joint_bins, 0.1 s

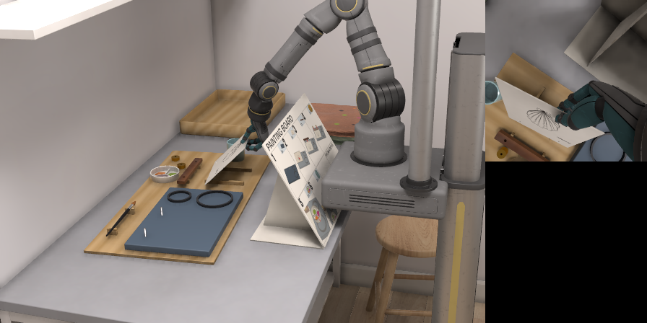R joints 47 21 50 128 -53 33 -129, 454 -57 132, 78 -21 -59, -61 -2 -79, 0, tips 13 33 104, 20 42 106, 6 44 104. Torso joints 584. Base. Camera -187 1787 885, 31 -87 -38, -95 -32 -4

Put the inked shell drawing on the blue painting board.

143 116 139 131 146 117 115 0 128 128 128 128 128 128 128 128 128 128 128 128 128
